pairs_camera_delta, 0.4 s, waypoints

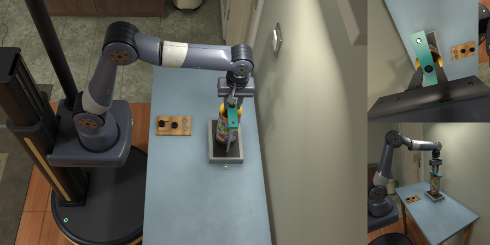R 162 -58 1251, -1 54 84, -100 -1 0, 31. Base. Camera 1284, 1 -54 -84

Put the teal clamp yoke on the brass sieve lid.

position x=+0 y=+5 z=+7 grip=-10 | base forward=+0 left=+0 turn_left=+0.0
